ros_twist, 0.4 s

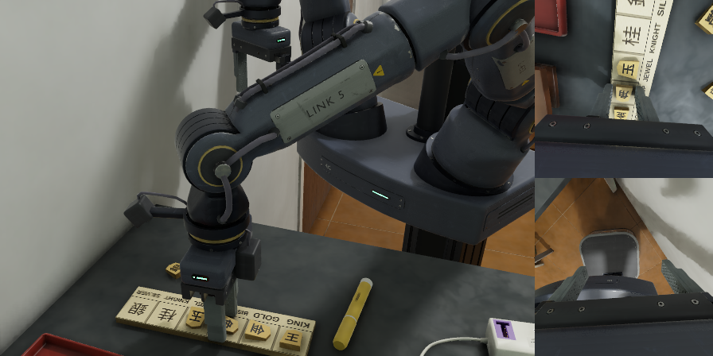R 299 -135 152, 0 0 -100, 0 -100 0, 110. L 595 179 23, 0 0 -100, -78 -62 0, 33. Camera 834 583 469, -53 -70 -48, -79 61 -1

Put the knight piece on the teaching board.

right_twist: {linear: {x: 0.000, y: 0.000, z: 0.000}, angular: {x: 0.00, y: 0.00, z: 0.00}}
right_gripper: {position: 0.110}
left_twist: {linear: {x: -0.023, y: -0.019, z: 0.052}, angular: {x: 0.00, y: 0.01, z: -0.15}}
left_gripper: {position: 0.033}
